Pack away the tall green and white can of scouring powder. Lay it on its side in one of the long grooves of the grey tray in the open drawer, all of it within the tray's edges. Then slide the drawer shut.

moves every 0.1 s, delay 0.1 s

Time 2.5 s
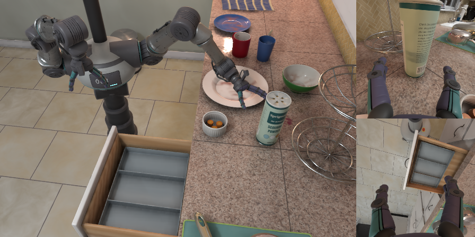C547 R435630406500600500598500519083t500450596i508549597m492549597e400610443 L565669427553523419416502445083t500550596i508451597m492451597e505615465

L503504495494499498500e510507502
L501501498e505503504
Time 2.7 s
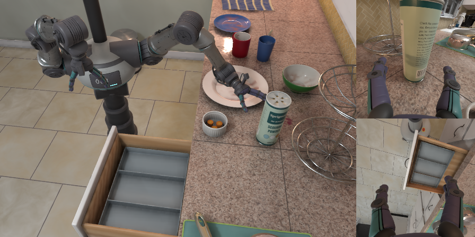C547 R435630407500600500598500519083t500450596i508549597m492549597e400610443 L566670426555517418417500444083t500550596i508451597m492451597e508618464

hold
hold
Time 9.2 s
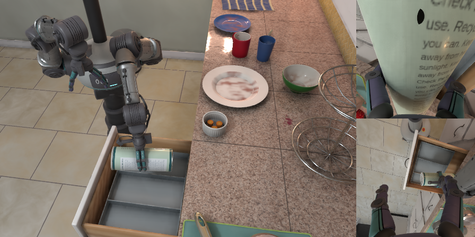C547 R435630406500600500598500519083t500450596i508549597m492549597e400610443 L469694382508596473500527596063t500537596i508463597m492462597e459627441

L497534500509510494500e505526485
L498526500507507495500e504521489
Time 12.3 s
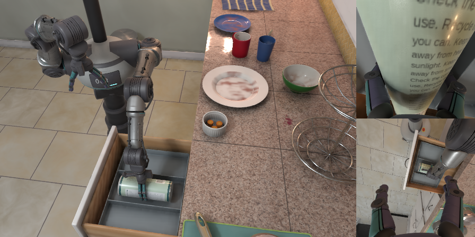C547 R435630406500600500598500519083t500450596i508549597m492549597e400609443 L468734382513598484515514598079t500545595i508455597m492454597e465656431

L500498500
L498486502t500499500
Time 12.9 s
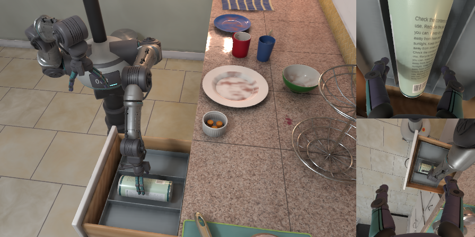C547 R435630406500600500598500519083t500450596i508549597m492549597e400610443 L467718384514598484515514598080t500546596i508455597m492454597e466641434

L492449505502499498500e498465514
L480457512502499498500e492468515
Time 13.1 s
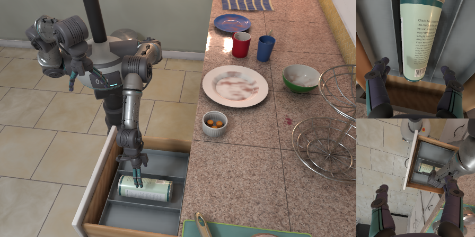C547 R435630406500600500598500519083t500450596i508549597m492549597e400610443 L465707385515598485514512598080t500546596i508455597m492455597e465634437

L467468520502499498500e488472517
L459479526502499497500e485479515
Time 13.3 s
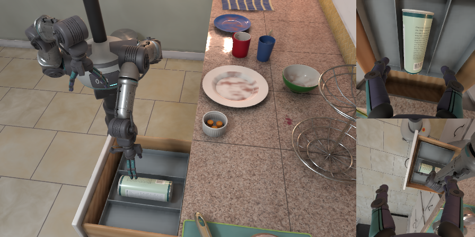C547 R435630406500600500598500519083t500450596i508549597m492549597e400610443 L461701388516598486514511598080t500546596i508455597m492455597e464630438

L455488528502499497500e484486512
L453494528502499498500e484492509
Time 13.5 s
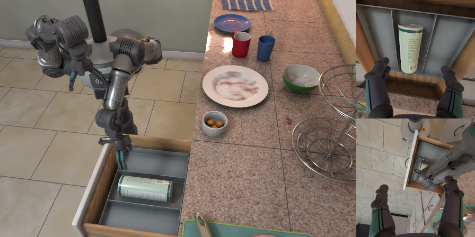C547 R435630407500600500598500519083t500450596i508549597m492549597e400610443 L452697394519597488514510599080t500546596i508455597m492455597e461626442

L453498529502499498500e484497507
L453502529501499498500e484502504
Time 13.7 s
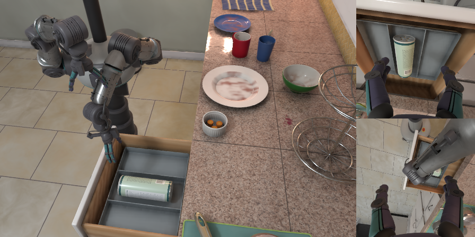C547 R435630406500600500598500519083t500450596i508549597m492549597e400610443 L442697400521597489513508599080t500546596i508455597m492455597e457624444

L454506529502499497500e487509498
L457513528503499497500e493522488
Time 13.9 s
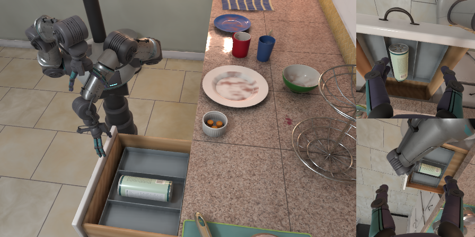C547 R435630407500600500598500519083t500450596i508549597m492549597e400610443 L429698409523597491513506599080t500546596i508455597m492455597e453625445

L462520525503499497500e500536480
L472529520502498497500e503550476
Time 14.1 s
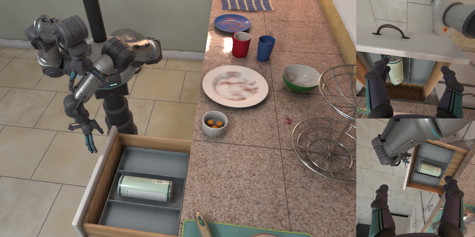C547 R435630407500600500598500519083t500450596i508549597m492549597e400610443 L423701413525596493513504599080t500546596i508455597m492455597e452628443

L482536514502498497500e503558479
L492536508501499497500e501551487
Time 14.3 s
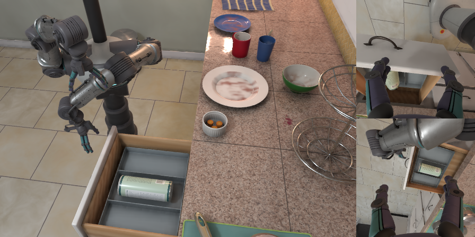C547 R435630406500600500598500519083t500450596i508549597m492549597e400610443 L418708417528596495511502599080t500546596i508455597m492455597e452638438

L499530504501499497500e501538494
L501518502
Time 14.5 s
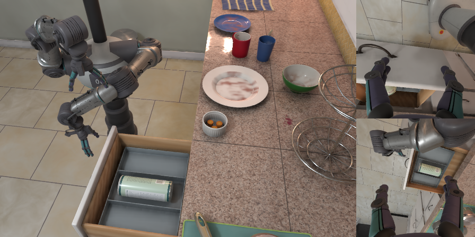C547 R435630406500600500598500519083t500450596i508549597m492549597e400610443 L417716419531595496510501599080t500546596i508455597m492455597e453653434

hold
hold
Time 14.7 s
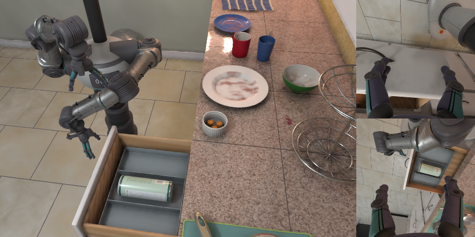C547 R435630406500600500598500519083t500450596i508549597m492549597e400610443 L417718419531595496510501600080t500546596i508455597m492455597e453655434

hold
L510500499
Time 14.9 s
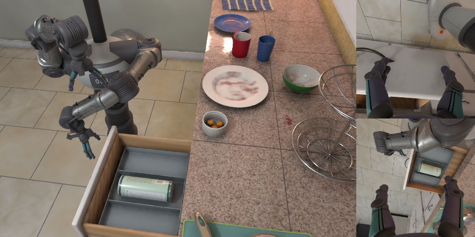C547 R435630407500600500598500519083t500450596i508549597m492549597e400610443 L417718419531595496510501599080t500546596i508455597m492455597e453655434

L518500498
L522499497
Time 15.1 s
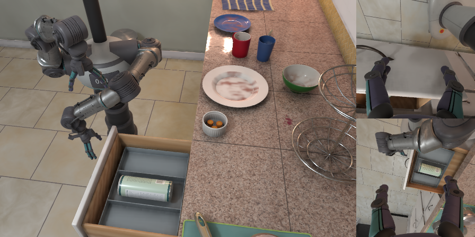C547 R435630407500600500598500519083t500450596i508549597m492549597e400610443 L420718419531595496510501600080t500546596i508455597m492455597e454654434

L523500497500500498500
L530500497498500493500
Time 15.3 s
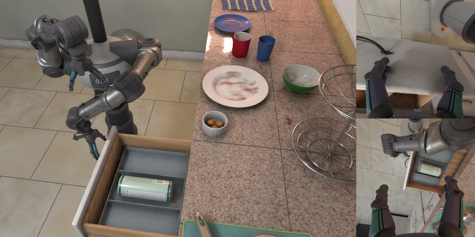C547 R435630407500600500598500519083t500450596i508549597m492549597e400610443 L425718418532595496510501599080t500546596i508455597m492455597e459652433

L539501495496499488500e515496498
L546501494495498484500
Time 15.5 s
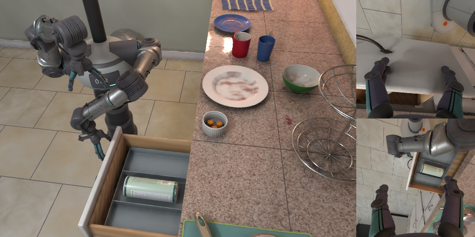C547 R435630406500600500598500518083t500450596i508549597m492549597e400610443 L431718417537593494511502599080t500546596i508455597m492455597e461651432

L549501494494498482500
L549500493494498482500
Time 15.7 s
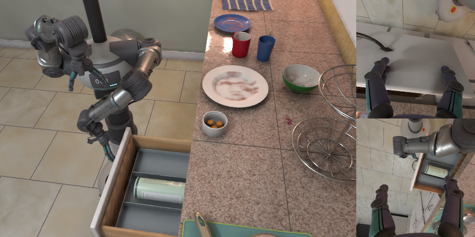C547 R435630406500600500598500519083t500450596i508549597m492549597e400610443 L440719415548587491510505599080t500546596i508455597m492455597e464651432

L549500493494498482500e513497500
L549501493494498482500m500499499
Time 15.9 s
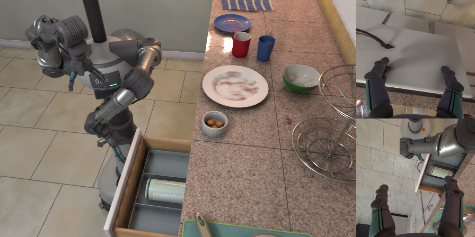C547 R435630407500600500598500519083t500450596i508549597m492549597e400610443 L453719413561578487510509599080t500546596i508455597m492455597e467649432

L549501492494498483500
L549501491494498483500
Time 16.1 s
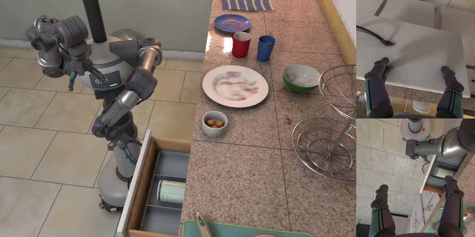C547 R435630406500600500598500519083t500450596i508549597m492549597e400610443 L461719412569571484511511599080t500546596i508455597m492455597e468649432

L549501491494499483500e509506499
L549500491494499483500e511508499
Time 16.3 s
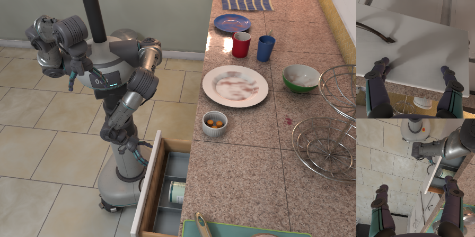C547 R435630407500600500598500519083t500450596i508549597m492549597e400610443 L472719409577561482511515598080t500546596i508455597m492455596e470649432

L548500491495498483500e509510499
L546500491495498484500m500499501e508512499
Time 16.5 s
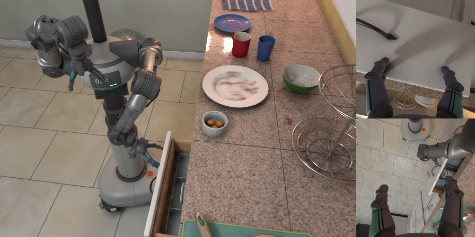C547 R435630407500600500598500519083t500450596i508549597m492549597e400610443 L482719407584550480513517598080t500546596i508455597m492455596e472651431

L544500491495499485500e510511500
L540500492495499487500
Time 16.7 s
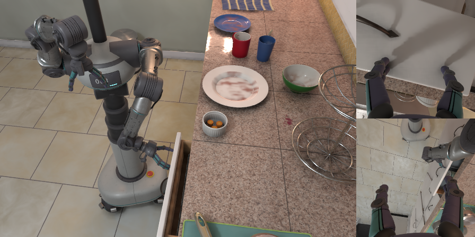C547 R435630407500600500598500519083t500450596i508549597m492549597e400610443 L492719405590539479514520597080t500546596i508455597m492454596e474653431

L535500492496499488500
L531500493496499489500
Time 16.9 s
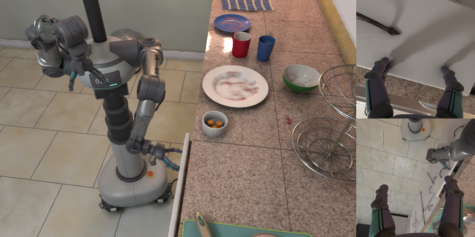C547 R435630407500600500598500519083t500450596i508549597m492549597e400610443 L500719403593529478516522596081t500546596i508455597m492453597e476656431

L528500494497499491500
L523500496498499495500m500501500
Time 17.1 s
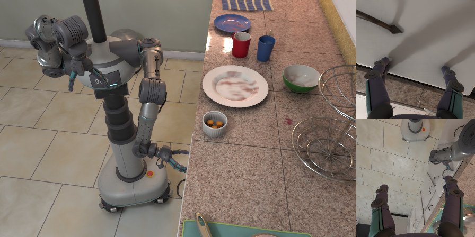C547 R435630406500600500598500519083t500450596i508549597m492549597e400610443 L507718401596519478517523596082t500548595i508455597m492454597e477660431

L517500497499500498500t500498501m500501500
L513500498m500501500
